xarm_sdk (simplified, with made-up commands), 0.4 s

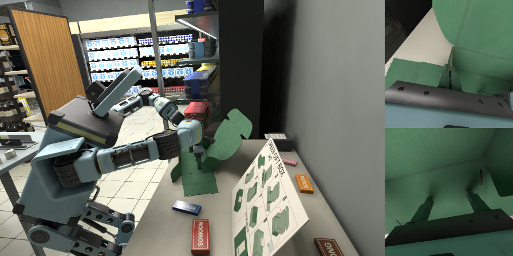R 575 31 15, 1 0 -100, -10 -99 0, 79. L 636 191 77, 65 -7 -75, -11 -99 0, 2. Base. Camera 386 -962 604, 16 92 -35, 98 -20 -7
right.set_servo_cartesian([574.8, 31.2, 14.8, -180.0, -0.4, -6.0])
right.set_gripper_position(612)
left.set_servo_cartesian([636.2, 191.1, 76.8, -179.9, -41.1, -6.4])
left.set_gripper_position(18)
base.move(0.0, 0.0, 0.0)

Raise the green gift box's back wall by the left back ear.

right.set_servo_cartesian([575.3, 30.9, 0.8, -180.0, -0.2, -6.3])
right.set_gripper_position(615)
left.set_servo_cartesian([604.9, 195.0, 41.6, -179.4, -25.6, -5.9])
left.set_gripper_position(5)
base.move(-0.2, -0.1, 0.0)
